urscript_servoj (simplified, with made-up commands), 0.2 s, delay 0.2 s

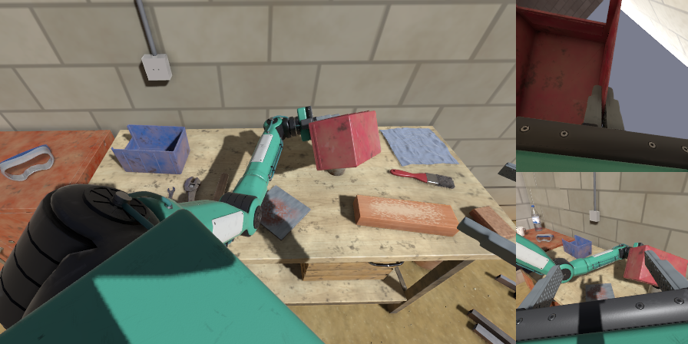R joints 34 30 -23 127 -85 56 -35, 481 -30 449, 11 99 -7, 98 -10 19, 110. L joints 39 11 26 53 -82 78 35, 791 351 243, 61 -74 28, 31 56 77, 3. Torso joints 828. Camera 114 56 719, 49 48 -73, 69 -72 0
right: servoj([0.6001, 0.5241, -0.3996, 2.2096, -1.4849, 0.9768, -0.6175])
right: rq_move(0)
left: servoj([0.6777, 0.1931, 0.4568, 0.9187, -1.4250, 1.3541, 0.6059])
left: rq_move(248)
set_torso([0.828])

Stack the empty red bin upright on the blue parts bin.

right: servoj([0.5985, 0.5243, -0.4002, 2.2116, -1.4866, 0.9759, -0.6174])
left: servoj([0.6490, 0.2385, 0.4511, 1.0757, -1.4928, 1.3325, 0.7851])
left: rq_move(255)
